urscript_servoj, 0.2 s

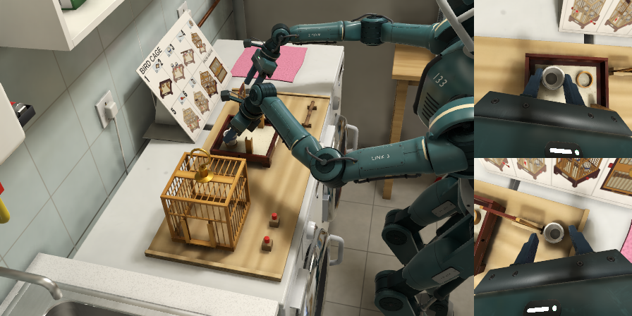R joints 74 35 -69 53 -97 58 -18, 703 -263 916, 48 30 -82, 52 -86 -1, 60. L joints 67 5 -57 61 -146 75 35, 679 25 929, 57 -9 -82, -17 -99 -1, 41. Torso joints 375. Base. Camera 220 1127 1852, 29 -70 -65, -95 -30 -9
servoj([1.2997, 0.6026, -1.2117, 0.9249, -1.6873, 1.0152, -0.3107]) # right
rq_move(117) # right
servoj([1.1756, 0.0909, -0.9917, 1.0678, -2.5470, 1.3061, 0.6189]) # left
rq_move(160) # left
set_torso([0.375])
set_base([0.000, 0.000, 0.0000])

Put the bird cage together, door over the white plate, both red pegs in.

servoj([1.2784, 0.5695, -1.2118, 0.8666, -1.6841, 0.9829, -0.3458]) # right
servoj([1.1814, 0.1019, -1.0337, 1.0582, -2.5227, 1.2765, 0.6373]) # left
rq_move(168) # left
set_torso([0.376])
